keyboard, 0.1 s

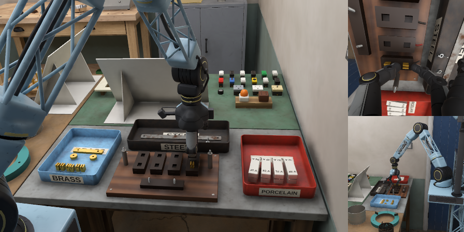R 24 639 882, 0 100 0, 13 0 99, 27, tips 0 -26 175, 30 124 157, 0 24 178, -30 124 157. Camera 686, -3 50 87, 100 6 0

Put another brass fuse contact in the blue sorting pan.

> f1 w1 x13 thumb 0 4 0 middle 0 -4 0
